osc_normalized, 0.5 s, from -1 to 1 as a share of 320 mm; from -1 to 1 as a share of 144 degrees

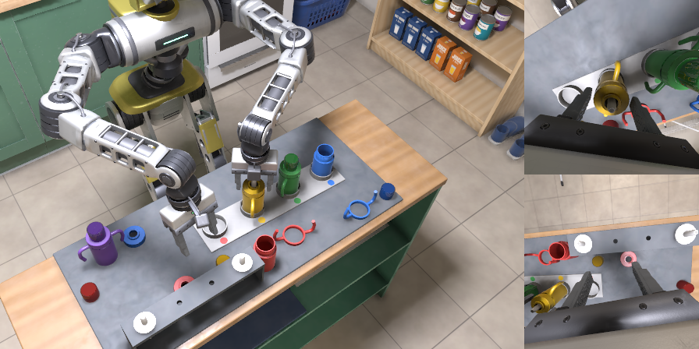R 609 -237 202, 24 4 -97, 14 -99 0, 70. L 505 -13 118, 0 1 -100, 61 79 0, 68. Base. Camera 1141 -494 1185, -48 38 -79, 58 81 4

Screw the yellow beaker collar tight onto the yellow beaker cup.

[0.000, 0.000, 0.000, 0.000, 0.000, 0.000, -0.27, 0.000, -0.003, 0.052, 0.000, 0.000, 0.269, -0.24, 0.000, 0.000, 0.000]
